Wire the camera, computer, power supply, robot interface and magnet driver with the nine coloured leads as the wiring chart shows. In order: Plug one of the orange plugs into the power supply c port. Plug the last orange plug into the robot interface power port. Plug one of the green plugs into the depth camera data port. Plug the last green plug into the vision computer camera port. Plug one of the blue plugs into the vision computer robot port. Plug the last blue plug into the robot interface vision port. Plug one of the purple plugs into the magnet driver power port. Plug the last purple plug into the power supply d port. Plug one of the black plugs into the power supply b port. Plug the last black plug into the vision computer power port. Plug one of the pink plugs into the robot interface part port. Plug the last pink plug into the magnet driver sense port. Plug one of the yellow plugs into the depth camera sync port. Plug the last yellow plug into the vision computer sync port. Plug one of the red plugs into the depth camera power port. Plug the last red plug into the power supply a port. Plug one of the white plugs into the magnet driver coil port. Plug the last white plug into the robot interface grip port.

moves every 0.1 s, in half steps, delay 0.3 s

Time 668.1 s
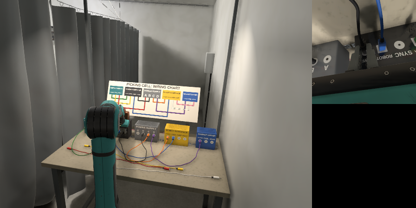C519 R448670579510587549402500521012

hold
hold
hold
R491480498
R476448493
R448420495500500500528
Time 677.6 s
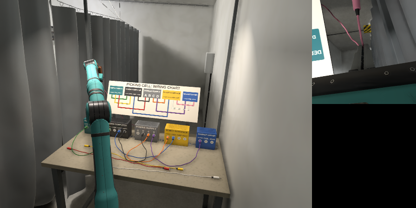C519 R390595639501574567400500501002

R500378480544476506500
R498384480541478509500
R501392478539480508500
R502406480533482508500
R502416482529484508500
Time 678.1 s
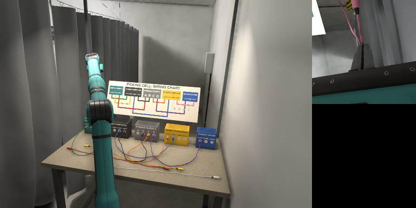C519 R389570636485551585401500483002

R502426484525484508500
R500434484523486506500
R501442484521488506500
R502450488517492505500
R503466492511494504500
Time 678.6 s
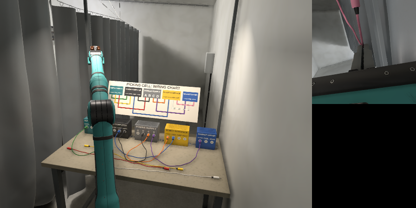C519 R388553633472530591404500471002

hold
hold
hold
hold
hold
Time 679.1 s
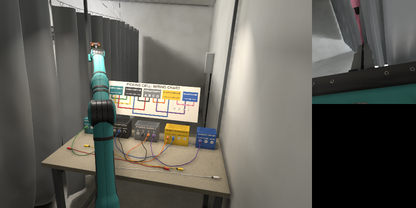C519 R388545631467521592406500466002

hold
hold
R501490496
R501480496
R501470496502500501500
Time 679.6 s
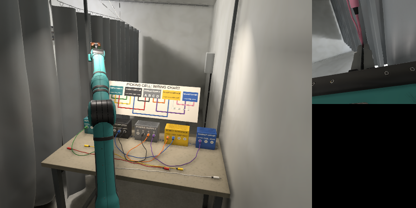C519 R388545631467521592406500466002

R503460497506500502500
R503448499511500504500
R503434497515500505500
R503416491519500507500
R506398483521500507500
